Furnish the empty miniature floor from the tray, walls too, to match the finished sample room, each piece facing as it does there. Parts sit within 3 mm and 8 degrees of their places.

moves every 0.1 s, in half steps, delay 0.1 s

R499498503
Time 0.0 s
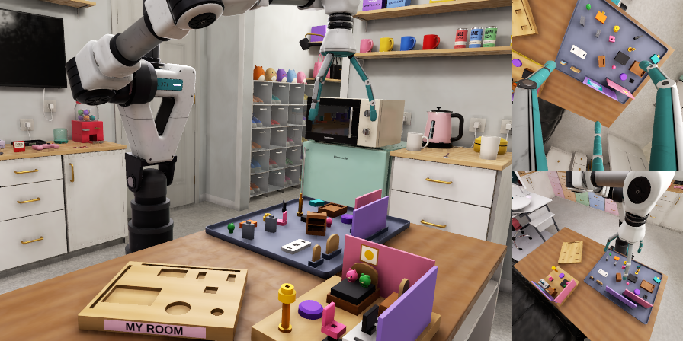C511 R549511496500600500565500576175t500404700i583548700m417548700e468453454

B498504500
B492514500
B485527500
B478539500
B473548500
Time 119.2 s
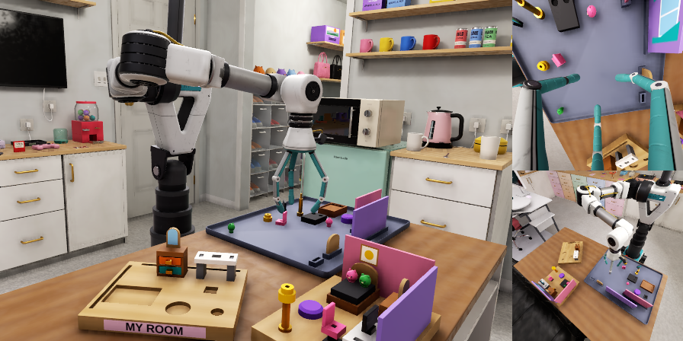C511 R531569496499600500516500401080t500453699i540524699m460523699e450483462

R577498631501488497500e602506568
R578498633502488499500e601506575
R578498633502490499500
R578498633500490500500
R575498632500490500500
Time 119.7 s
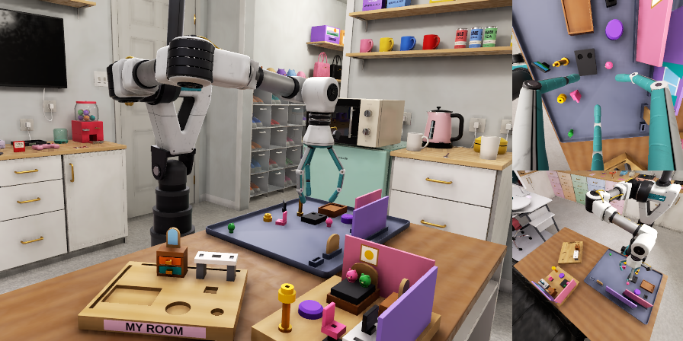C511 R547569521500600500524500403080t500453699i540524699m460523699e470483477

R573498629499488498500
R567498618499488498500e573508595
R557498599499490498500e562508587
R542502575499492498500e541506564
R525510548e527512542
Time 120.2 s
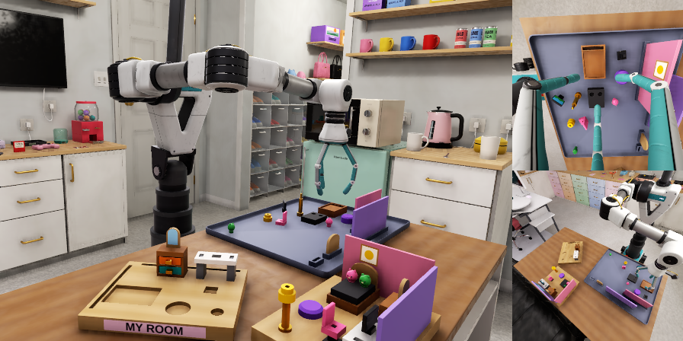C511 R560569544500600499531500405080t500453699i540524699m460523699e485485495

R514524526e514518522
R505540513502498499500e507526510
R501548506
R500546504
R499536503
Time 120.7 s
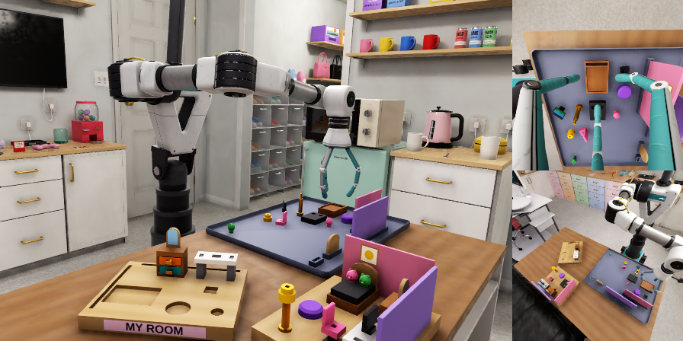C511 R563576548500600500533500405080t500453699i540524699m460523699e487489498

R498524501
hold
hold
hold
hold
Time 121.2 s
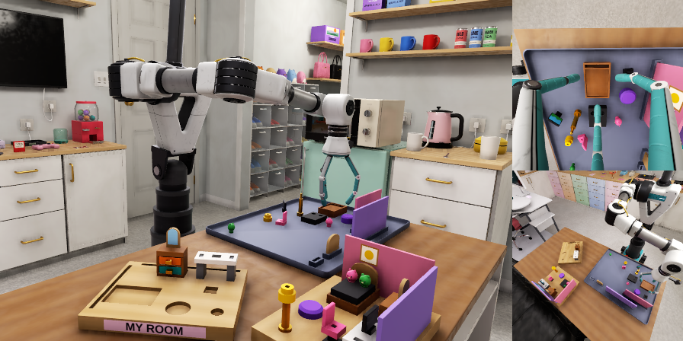C511 R563580548500600500533500405080t500453699i540524699m460523699e487491498

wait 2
R499504503
R499510503
R499524503
R499532503498498501500
R499532503
R498524501
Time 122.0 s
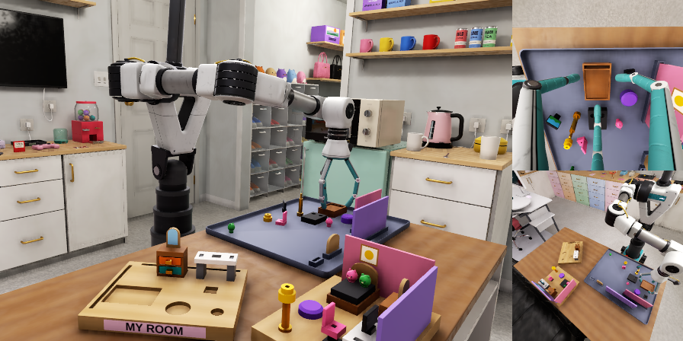C511 R563584548500600500533500406080t500453699i540524699m460523699e487494499

R498514501500500500500
hold
hold
hold
hold
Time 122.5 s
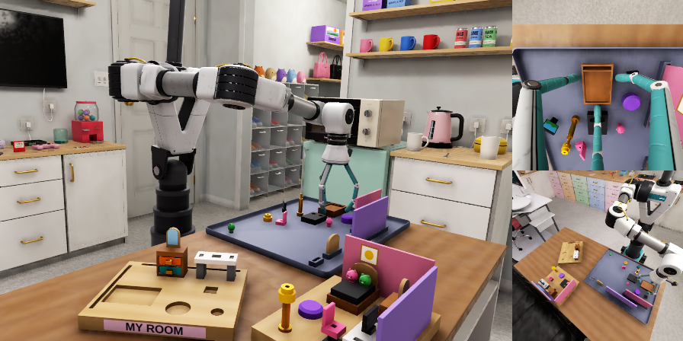C511 R563586548500600500533500406080t500453699i540524699m460523699e487495499

hold
Rt500503500i498498500m502499500
Rt500508500i493495500m507496500
Rt500502500i497498500m503498500
Rt500506499i492495499m509495499
Rt500504500i498499500m503499500
Ri497498500m504498500
Rt500502500i497498500
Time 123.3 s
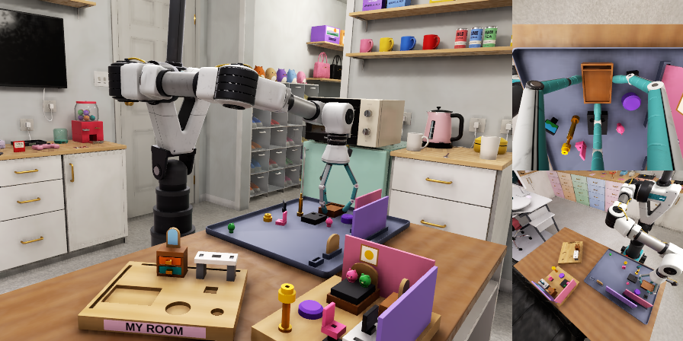C511 R563586548500600500533500406065t500461700i534520699m467519699e487495498

Rt500505499i490494499m508494499
R499496503t500507499i488492498m510494498
R499492503t500509499i488492498m511494498
R498484501500498500500i490492498m509496498
R492466493500492500500
R482448480500484500500e483466473
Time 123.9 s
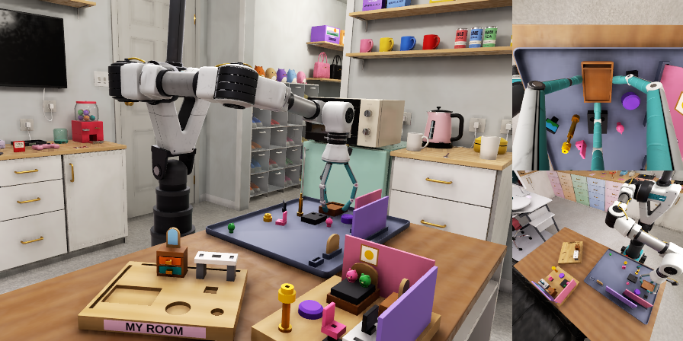C511 R563584548500600500534500406061t500461699i532519699m470518699e487494498

R466434457500474500500
R450426436500466500500
R438420417500462500500i490491498
R430420406500458500500
R425420402498458501500e416456411
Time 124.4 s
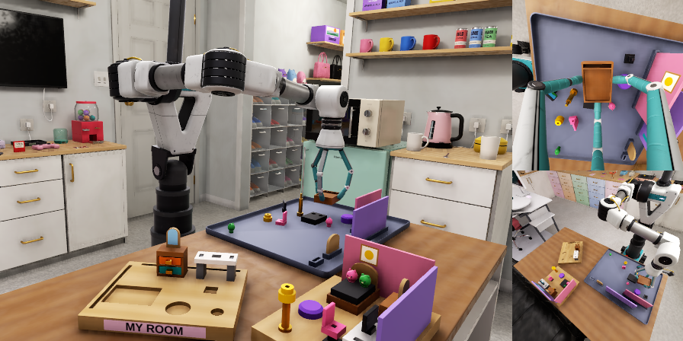C511 R553570535500600500554500416061t500461699i532519699m470518699e477485484

R424420400498458501500e413454417
R422422401499458503500e409460422
R422426401501458502500e408462429
R424440400501456502500i490490498m507496499e405474433
R424458400498456501500
